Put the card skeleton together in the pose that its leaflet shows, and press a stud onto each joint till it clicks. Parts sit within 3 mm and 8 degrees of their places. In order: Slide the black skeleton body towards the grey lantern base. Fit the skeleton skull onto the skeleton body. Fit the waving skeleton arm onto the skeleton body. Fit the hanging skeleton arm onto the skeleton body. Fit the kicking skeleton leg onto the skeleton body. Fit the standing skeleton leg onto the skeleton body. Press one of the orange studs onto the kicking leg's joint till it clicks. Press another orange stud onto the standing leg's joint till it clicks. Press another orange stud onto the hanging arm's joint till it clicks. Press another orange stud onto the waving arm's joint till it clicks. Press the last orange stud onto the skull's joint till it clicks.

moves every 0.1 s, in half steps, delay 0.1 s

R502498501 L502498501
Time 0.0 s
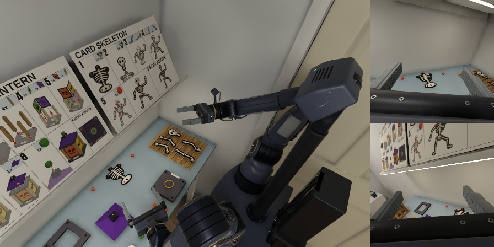C545 R509659420403507477480532593110e619607402 L475699351447507585585494553110e521618296

B500504500
R503500499 B499514500
B497527499
B496539499
B496550499
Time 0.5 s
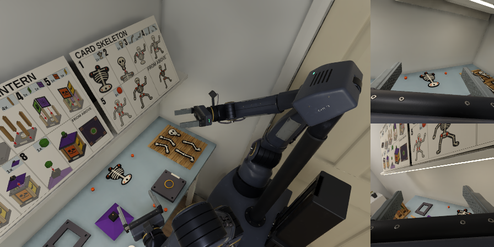C545 R504659412403507477480532593110e614607393 L470698343447507585585494553110e516618287

B495556499
B494560499
B494562499
B495560498
B496556498
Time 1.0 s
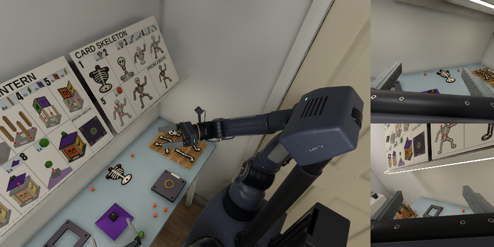C545 R488659384403507477481532593110e598607365 L453699315448507585585494552110e499618260

B496546499
B497534500
B498523500
hold
hold
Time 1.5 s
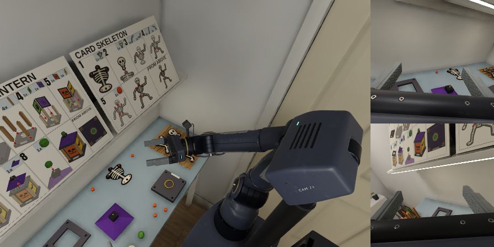C545 R479659370403507478481532593110e589607351 L444699301448507585585494552110e491618246

hold
hold
hold
L501500498
hold
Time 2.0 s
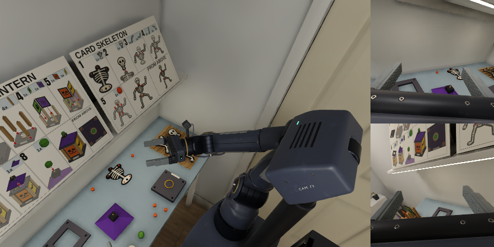C545 R480659370403507478481532593110e589607351 L445699301448507585585494552110e491618246

hold
hold
R492516509498504496460
R481536521496510491460
R468560534498516485460e432498497
R459576541498520480500e400504473
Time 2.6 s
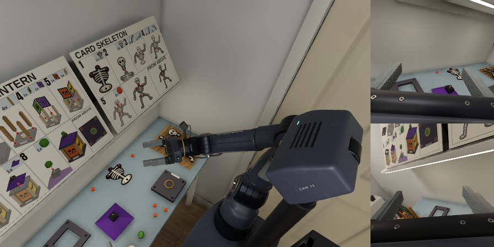C545 R476666374402513484489534593095e582606352 L445699301448507585585494552110e491618246

R456592543497522477460e379514461
R457600544498522476460e374526462
R460602544500520477472e376536466
R464600541500518477500e386544472
R465602540503518476500e393550476
